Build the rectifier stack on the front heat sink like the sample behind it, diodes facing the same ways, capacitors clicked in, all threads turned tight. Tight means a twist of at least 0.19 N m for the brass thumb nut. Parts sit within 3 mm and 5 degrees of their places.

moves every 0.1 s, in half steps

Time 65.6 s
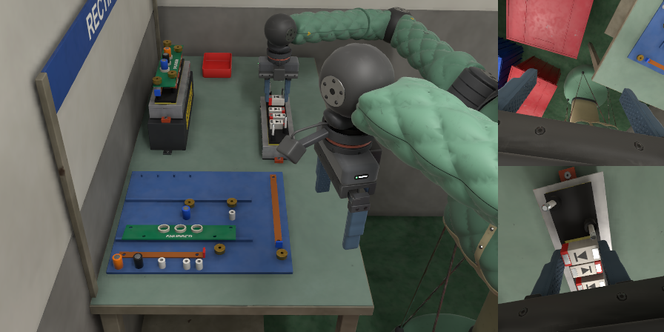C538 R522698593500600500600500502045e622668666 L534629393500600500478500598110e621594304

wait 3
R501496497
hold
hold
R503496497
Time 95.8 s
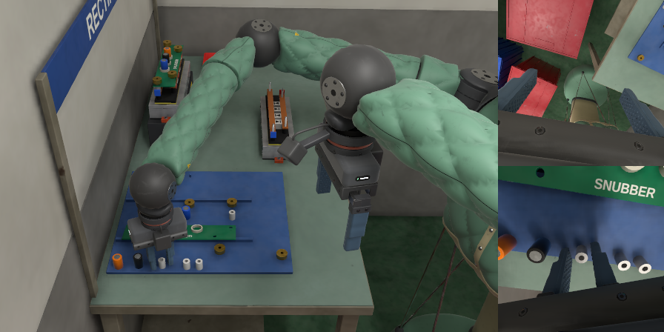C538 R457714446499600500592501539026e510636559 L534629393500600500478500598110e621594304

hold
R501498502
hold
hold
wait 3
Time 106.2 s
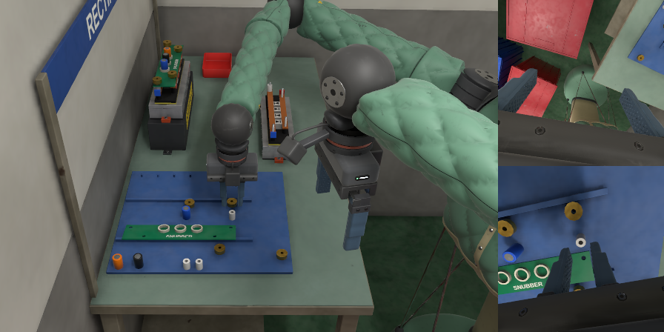C538 R493704484500600499600500505026e530629604 L534629393500600500478500598110e621594304

hold
R503500501502502499500
R501506502
R501518502
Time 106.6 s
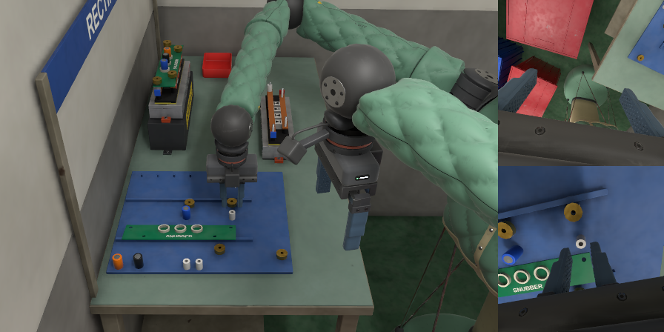C538 R493705485500600500600500504026e529630604 L534629393500600500478500598110e621594304

R503530501
R503538501
R502536499
R500522500
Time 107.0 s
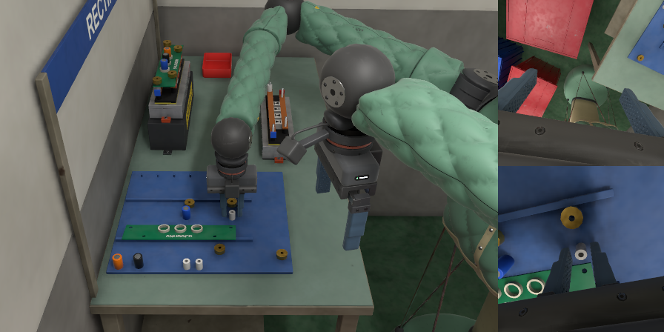C538 R493713484500600500600500505026e528633604 L534629393500600500478500598110e621594304

R502510499
R503502501
R503500501
R501498502501500502474
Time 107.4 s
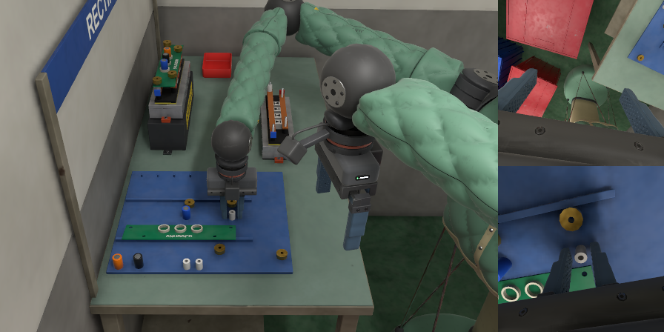C538 R493714485500600500600500505026e528634604 L534629393500600500478500598110e621594304

hold
R502496499500500500500
Re495498491
hold
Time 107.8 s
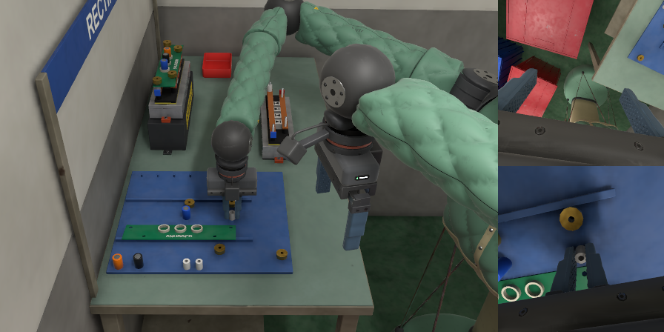C538 R493714484500600500600500505014e528634603 L534629393500600500478500598110e621594304

hold
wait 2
R503488501
R503476501
R503450507
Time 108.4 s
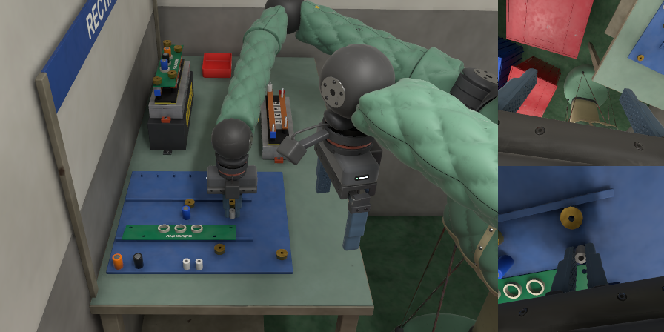C538 R493712485500600500600500505014e528632603 L534629393500600500478500598110e621594304

R507424519
R515406544e533468537
R523406572
R532410601
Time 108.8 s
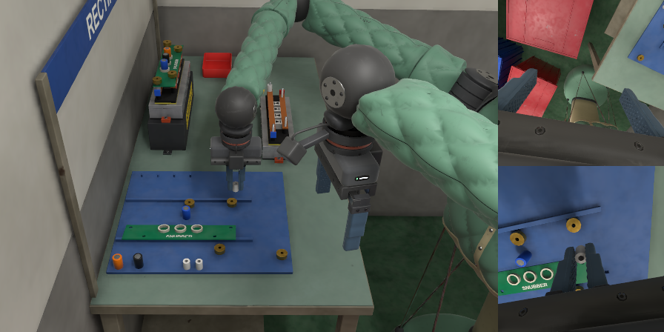C538 R496695493499600500600501504014e536626613 L534629393500600500478500598110e621594304

R537422621
R538450627e586518596
R538476627502502499500e588528591
R538492629e594542589
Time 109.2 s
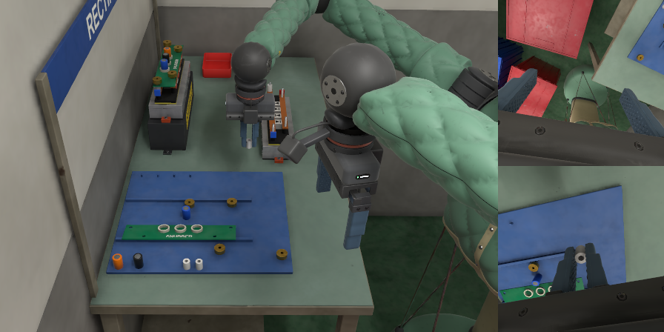C538 R502684516499600500600501504013e556630634 L534628393500600500478500598110e621594304

R538498627e595550581
R538498627e599554576
R539498626501502497500e601558569
R540498628e605562563
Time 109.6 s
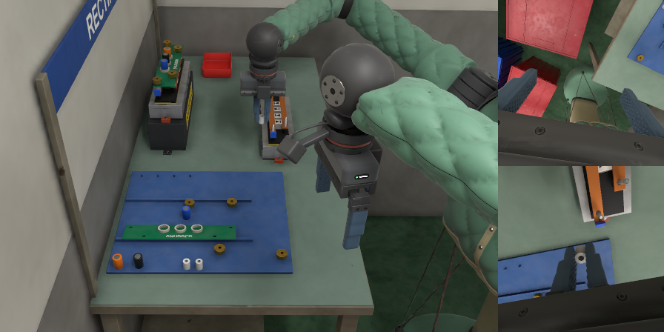C538 R511684547500600500600500503013e579642652 L534629394500600500478500598110e621594304

R539496626
R539498626
R538498622
R537498625
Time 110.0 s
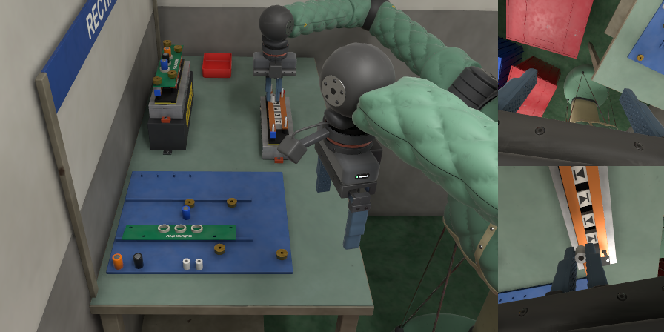C538 R518684570500600500600500503013e604656663 L534629394500600500478500598110e621594304

R537498621501502502500e598562521
R534502607e582556512
R527508588502502499500e563546508
R517514556
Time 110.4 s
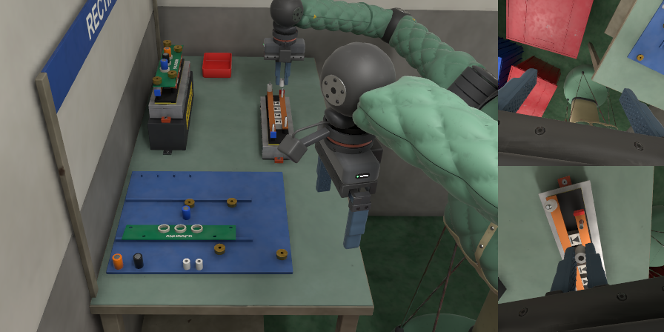C538 R525684594499600500600501502013e623669666 L534628394500600500478500598110e621594304

R509518529
R503508507
hold
hold
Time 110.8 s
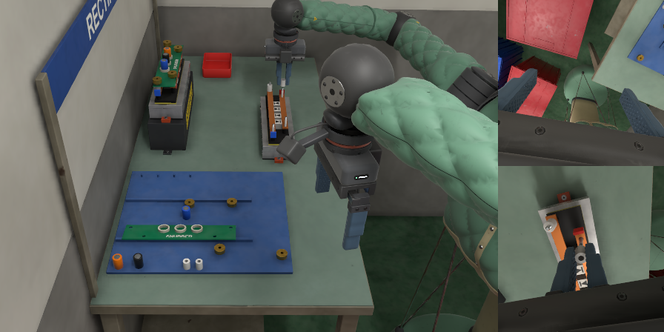C538 R527688600500600501600500502013e626671667 L534629393500600500478500598110e621594304

R504496499
hold
hold
R503496497
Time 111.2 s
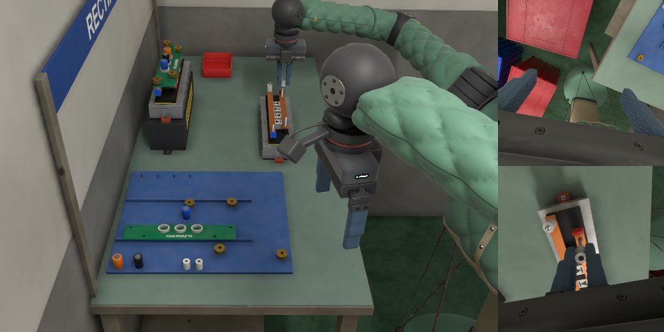C538 R527687600500600501600500502013e627671667 L534629394500600500478500598110e621594304

hold
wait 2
R502498499
R500500500
R499504498
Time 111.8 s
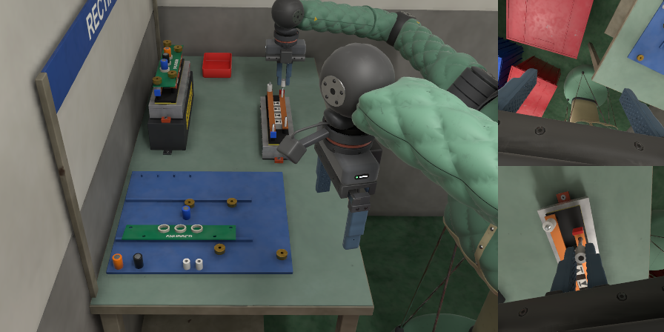C538 R527688600500600500600500502013e627671667 L534629393500600500478500598110e621594304

R501506497501500502500
R504510499
R502510499
R502508499
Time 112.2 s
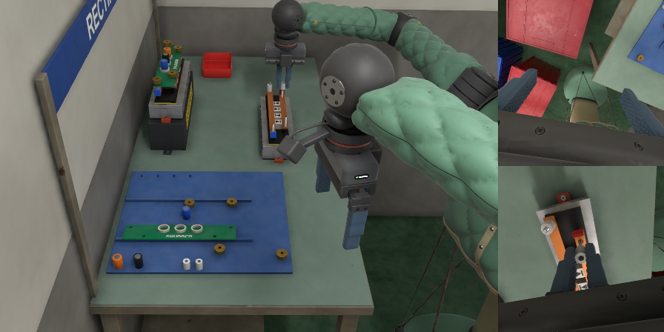C538 R527690600500600501600500502013e628671667 L534629393500600500478500598110e621594304

R502504499
hold
hold
hold
R501500497
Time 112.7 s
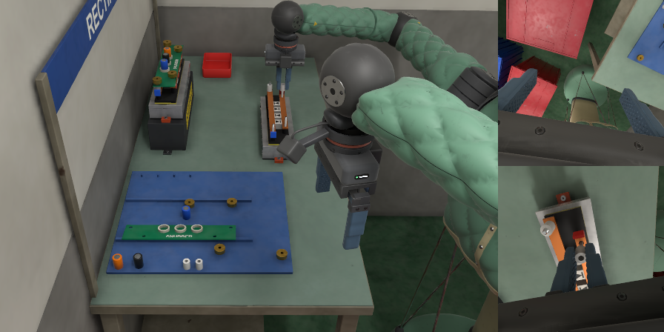C538 R527691600500600501600500502013e628671667 L534629393500600500478500598110e621594304

R501506497
R504516499
R504524499
R502520499
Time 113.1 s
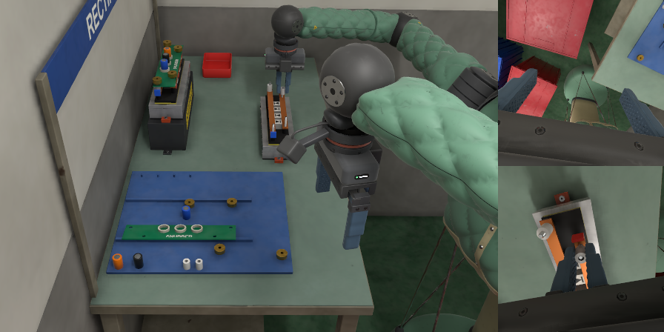C538 R527695600500600501600500502013e629672667 L534629394500600500478500598110e621594304

R502510499
hold
hold
hold
R501498497500500500510
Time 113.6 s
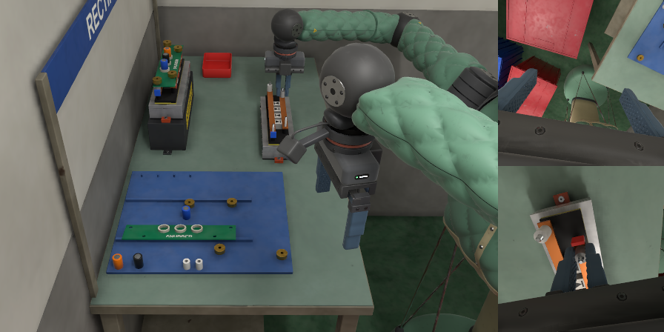C538 R527697600500600501600500502013e630672667 L534629393500600500478500598110e621594304

R501498497500500500506
R502496499
hold
hold
hold
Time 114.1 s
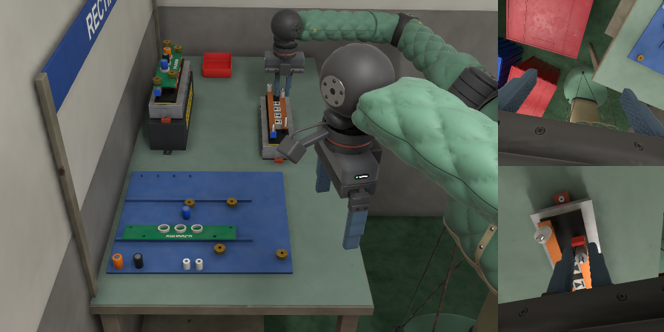C538 R527697600500600501600500502019e629672667 L534629394500600500478500598110e621594304

R504492499
R504482499
R502464495e483498500
R498442488500498500500e464490496
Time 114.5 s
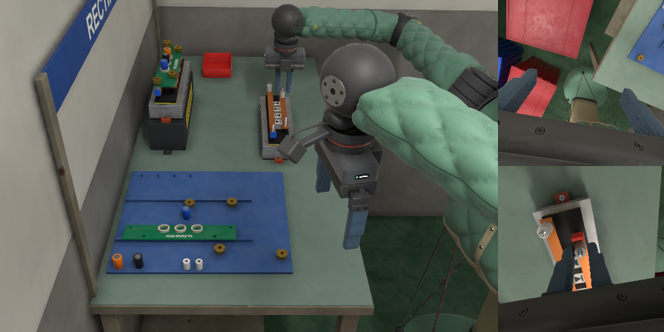C538 R527694600500600501600500502019e629672667 L534629393500600500478500598110e621594304

R490438469500494500500
R484454440500488500500
R475478413500484500500
R466488389500482500500
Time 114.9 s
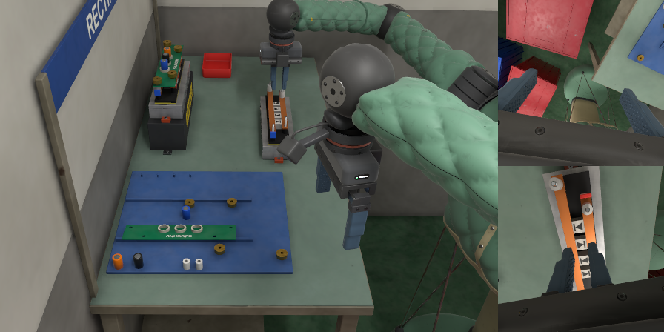C538 R523685589500600501600500509019e616664666 L534629393500600500478500598110e621594304

R464494377500480500500
R462496371498478501500
R462496371498478501507
R463496371498478501500e376428444
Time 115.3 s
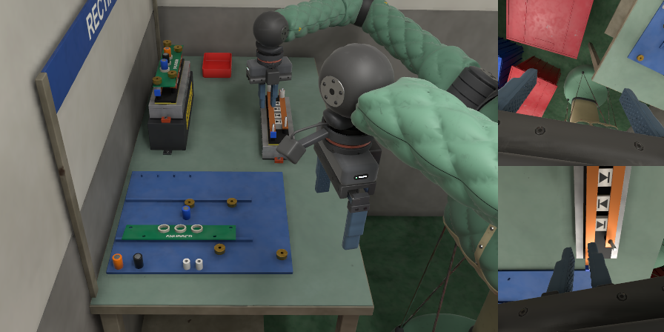C538 R513684559500600500597500526019e593650659 L534629393500600500478500598110e621594304

R463498371500480500500
R462496371498480501500
R461496376498480501500e385442422
R462496373498478501500e386446413
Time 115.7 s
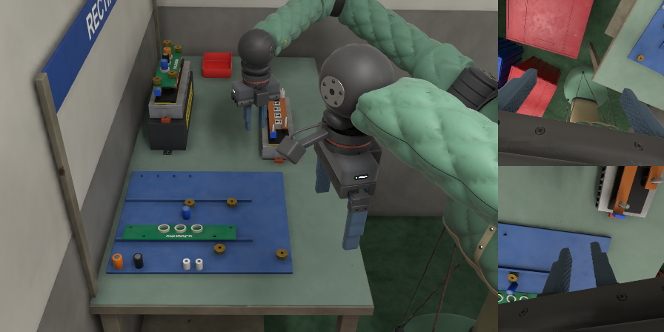C538 R505684532500600501591500540026e568636645 L534629393500600500478500598110e621594304

R462496371499478503500e389448405
R462496371498480501500e393458399
R462496371498480501500e397466394
R462496371500478500500e402470388
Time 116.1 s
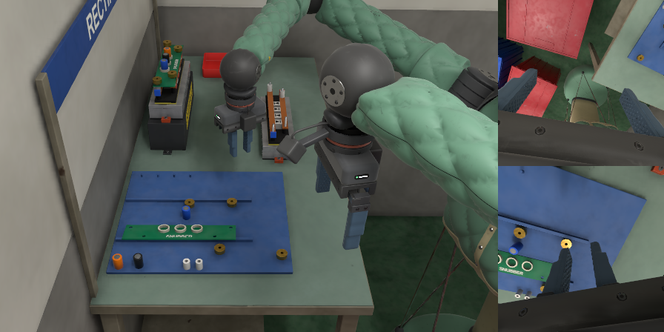C538 R496684505500600500584500554026e546626625 L534629393500600500478500598110e621594304

R463496375501480502500e412474386
R463496375499480503500e417484384
R461502376498480501500e424490384
R462510378498478501500e428498380
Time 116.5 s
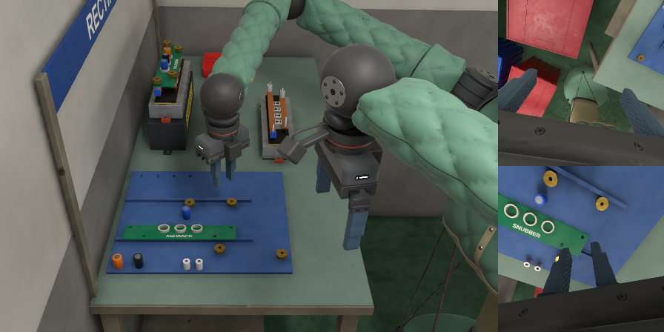C538 R488685478500600500575499566026e529621600 L534629393500600500478500598110e621594304

R462528378498478501500e434508377
R461552376498480501500
R464566389499482503500
R471570406499482503500
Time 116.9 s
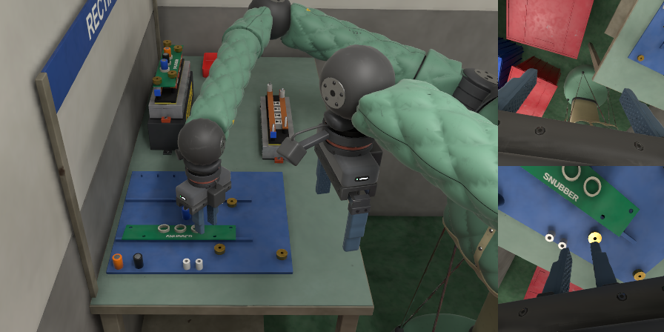C538 R480695455500600500566500576026e517624576 L534629393500600500478500598110e621594304

R479556433498486501500
R486534464498492501500
R493514488
hold
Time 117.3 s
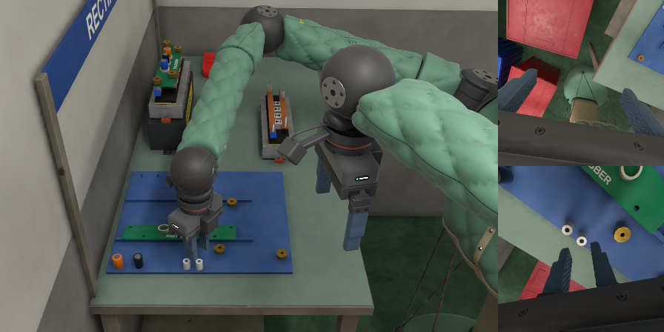C538 R477704445500600500560500580026e512629566 L534629393500600500478500598110e621594304

hold
hold
hold
hold
R501498504
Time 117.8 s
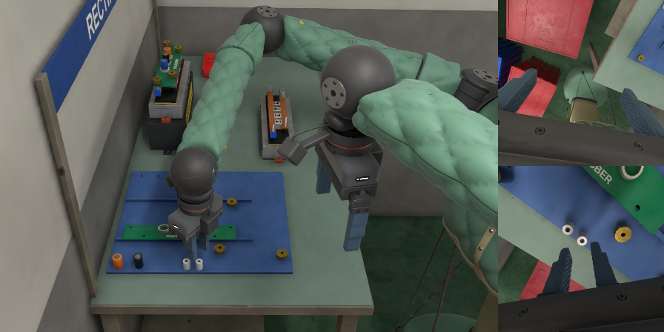C538 R477704445500600500560500580026e512630565 L534629393500600500478500598110e621594304

R500498506
R500498506
hold
hold
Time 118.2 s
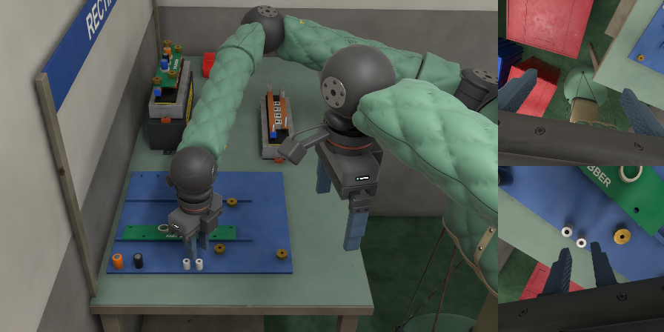C538 R477704445500600499560500580026e512630566 L534629393500600500478500598110e621594304

R503502503
R503506503502500499500e495506487
R503520503e494508485
R503530501e492518486
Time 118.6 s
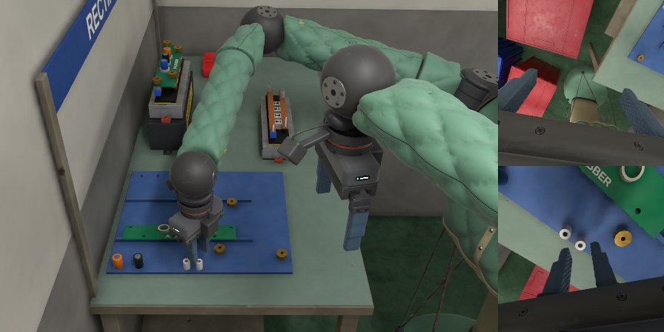C538 R477707446500600501560499580026e512630565 L534629393500600500478500598110e621594304

R501536502
R501534502
R501524502
R501512502
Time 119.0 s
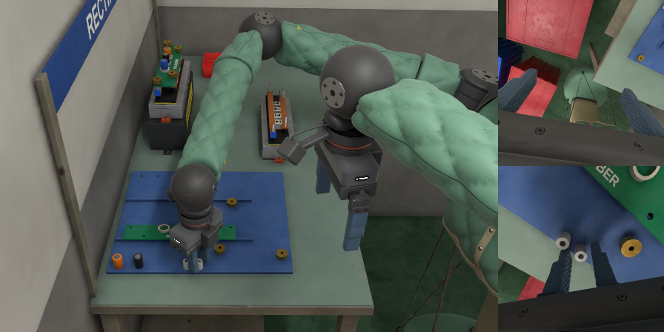C538 R477714445500600500560499580026e511633565 L534629393500600500478500598110e621594304

hold
R503498503
R503498503500500500474
hold
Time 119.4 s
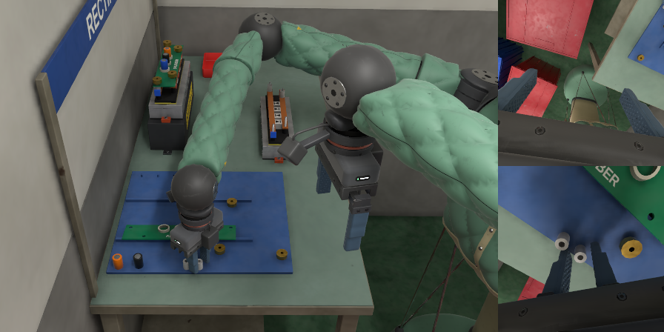C538 R477714445500600500560499580026e511634565 L534629393500600500478500598110e621594304

R501498502
hold
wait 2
R501490502
R501478504
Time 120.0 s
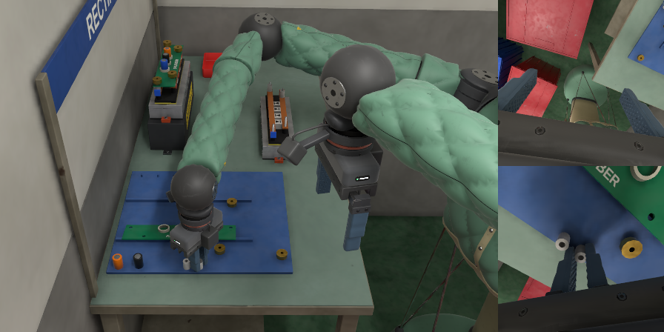C538 R477714445500600501560499580013e511634565 L534629393500600500478500598110e621594304

R505452507
R508428514
R518410536e516466530
R529410560500498500500e525464555
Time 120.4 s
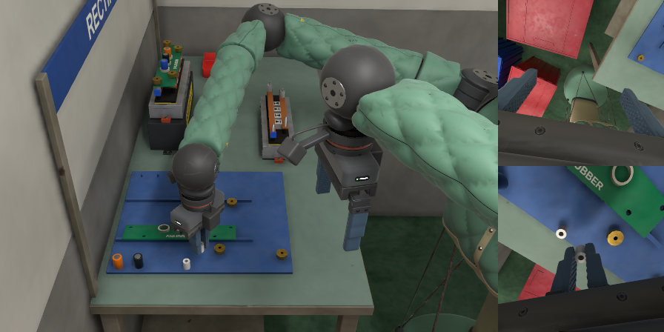C538 R479701449500600501560499580013e514628569 L534629393500600500478500598110e621594304

R538410588498496501500e537464580
R547420606500496500500
R551442617500496500500
R550468616501496497500
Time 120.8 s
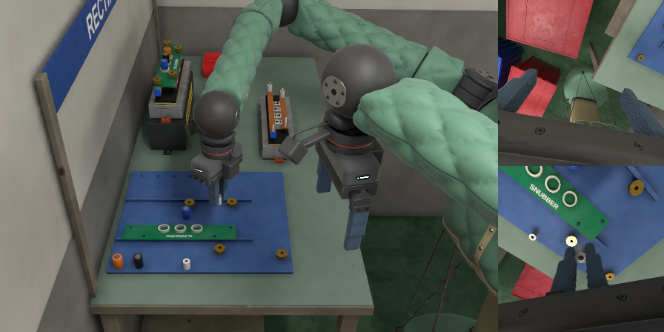C538 R488685469499600500558501582013e524621590 L534628393500600500478500598110e621594304

R552484619501496497500e555514605
R552496615e557518600
R553498617500496500500e564526602
R552498615500496500500e569530598
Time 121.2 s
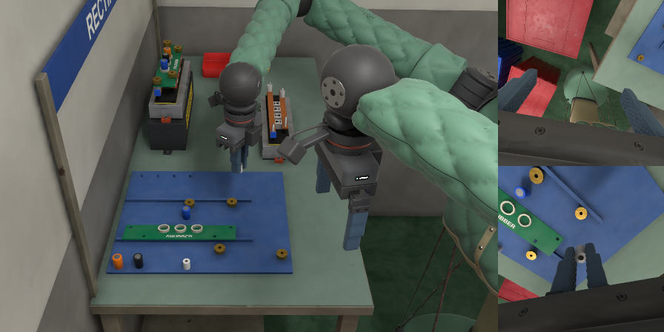C538 R498683494499600500555501583013e538624614 L534629393500600500478500598110e621594304

R552500615500496500500e576530593
R551498617502496499500
R550498616502496499500
R552498615501496497500
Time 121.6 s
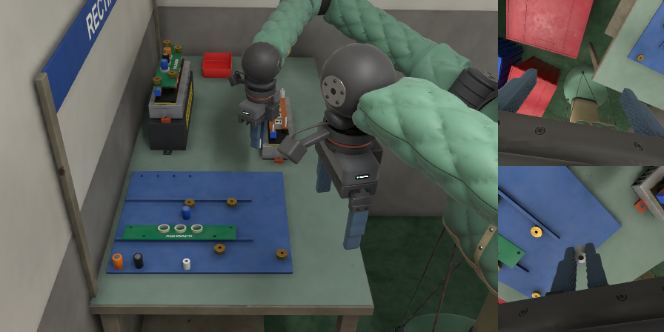C538 R508683516499600500553501585013e557632636 L534628393500600500478500598110e621594304

R552498613499496498500
R552496615500496500500e606550577
R552496613e607550566
R549498607502496499500e604554559
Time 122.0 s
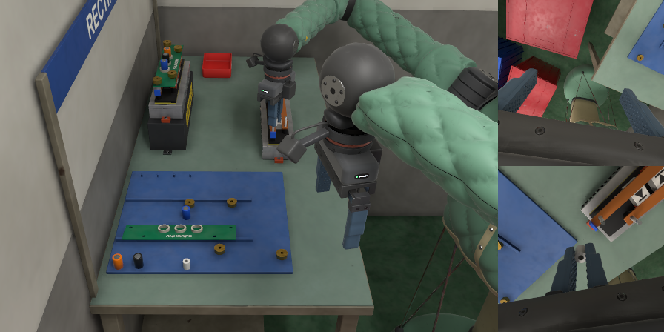C538 R520684543499600499551501586013e581644653 L534628394500600500478500598110e621594304

R544504592502496499500
R534510573
R522516547502498499500
R510516522
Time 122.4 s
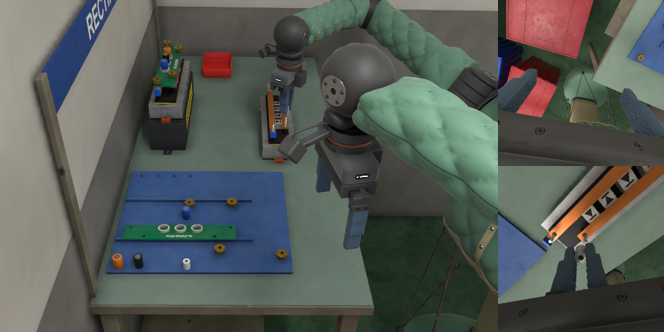C538 R527686559500600499549501587013e598653661 L534628394500600500478500598110e621594304

R505508507
hold
hold
hold
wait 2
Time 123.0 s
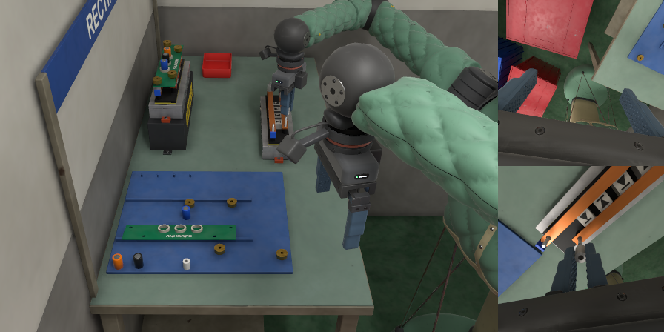C538 R527687561500600500549500587013e600654662 L534629394500600500478500598110e621594304

R502496495
R502496493
hold
hold
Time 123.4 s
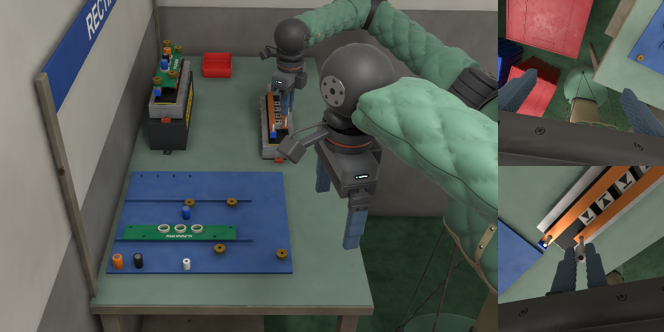C538 R527687560500600500549500587013e599654661 L534629393500600500478500598110e621594304

hold
R503500501
R503502501
R503506501
R504508499
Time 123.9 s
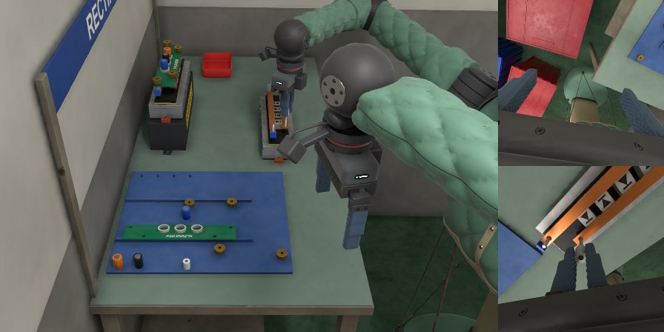C538 R527688560500600500549500587013e600654661 L534629394500600500478500598110e621594304

R504510499
R502510499
R502508499
R502504499
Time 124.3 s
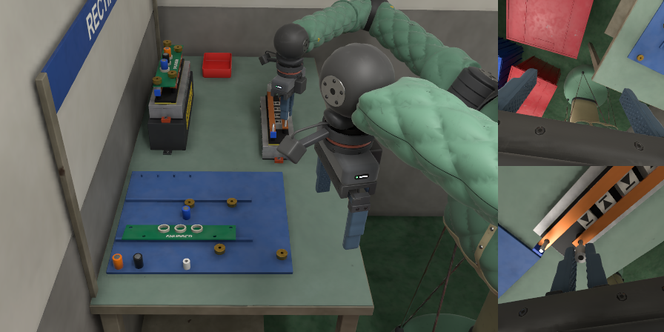C538 R527691560500600500549500587013e600655662 L534629393500600500478500598110e621594304

hold
R504498499
hold
hold
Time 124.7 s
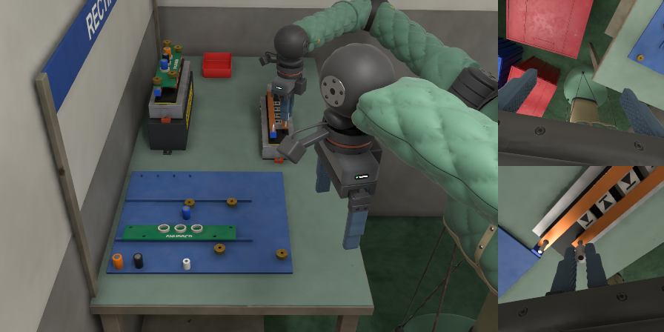C538 R528692560500600500549500587013e600655662 L534629393500600500478500598110e621594304

R502502499
R502506499
R502516499
R502524499
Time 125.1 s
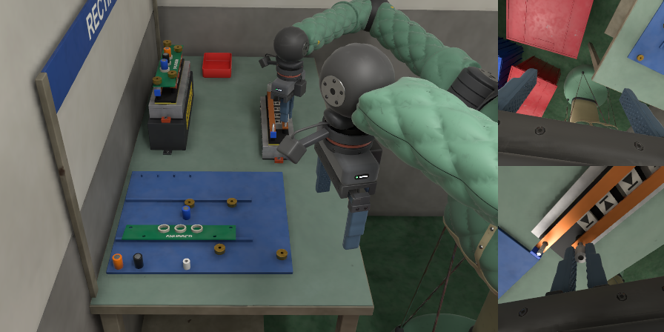C538 R527694560500600500549500587013e601656662 L534629393500600500478500598110e621594304

R502520499
R503510497
hold
hold
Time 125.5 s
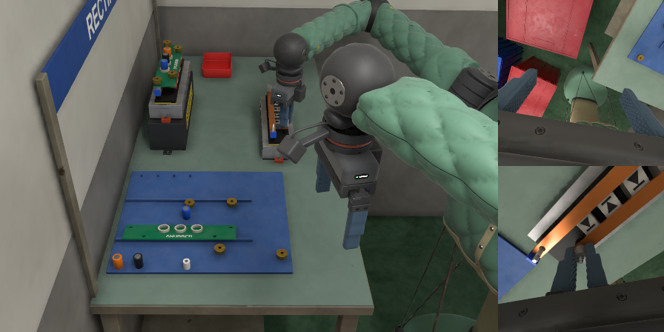C538 R527697560500600500549500587013e601656662 L534629394500600500478500598110e621594304

R502500499
hold
R502500499500500500510
R502500499500500500506
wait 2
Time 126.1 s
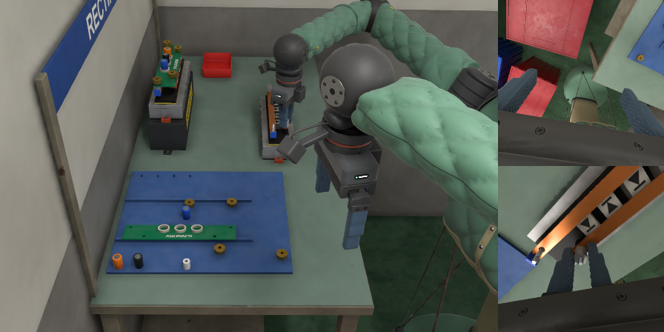C538 R527698560500600500549500587019e601656662 L534629394500600500478500598110e621594304

R502494499
R504486499
R504476499
R503456497
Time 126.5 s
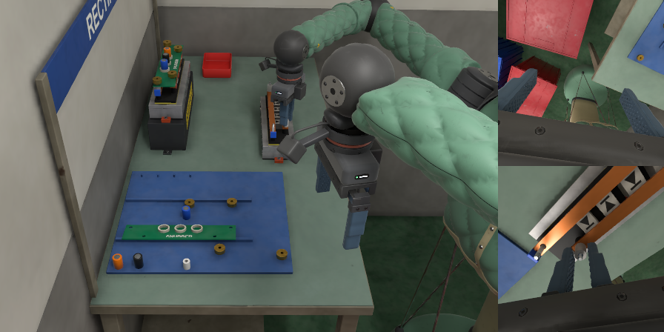C538 R528694560500600500549500587019e601656662 L534629393500600500478500598110e621594304

R501440497
R496446491501502502500
R492462479500506500500
R480480454500512500500
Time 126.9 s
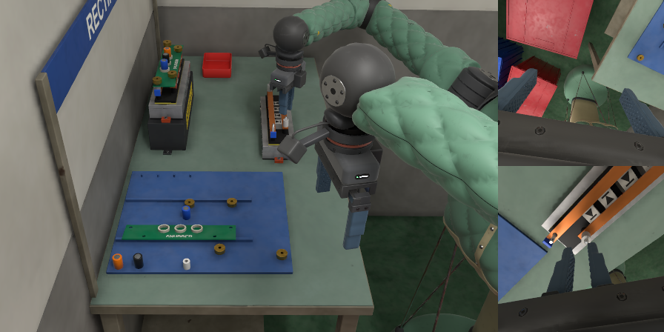C538 R526685557500600499551501586019e597653661 L534628393500600500478500598110e621594304

R467492429500520500500e412452461
R456498406500524500500e392438447
R450496391500526500500e381434434
R448496387500528500500e379440424
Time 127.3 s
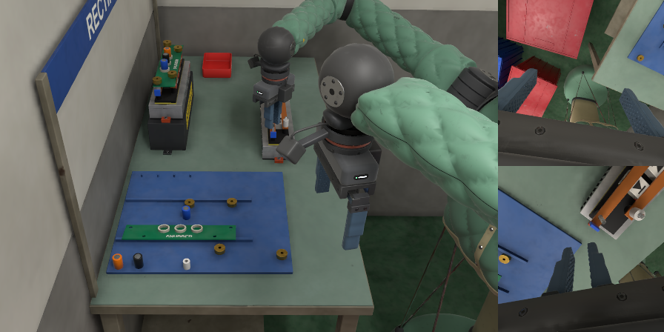C538 R516685537500600500566500575019e576641651 L534629393500600500478500598110e621594304

R448496387500528500507e383446416
R448496387501528502500e387452410
R446496388499528503500e395454403
R446496388498528501500
